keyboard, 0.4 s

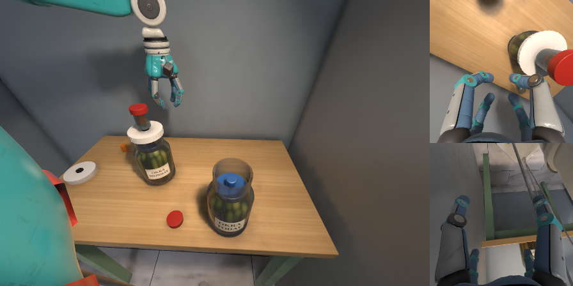R 197 457 -135, -9 70 71, -65 -58 49, 126, tips 0 -73 123, 72 0 123, 0 72 123, -72 0 123. L -143 182 439, -1 100 0, -30 0 -95, 40, tips 0 27 123, 26 0 123, 0 -27 123, -27 0 123. Base. Head 40 38. Camera 1186, 0 62 79, 100 0 0

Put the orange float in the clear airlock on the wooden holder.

L> a79 f40 w29 q16 x1
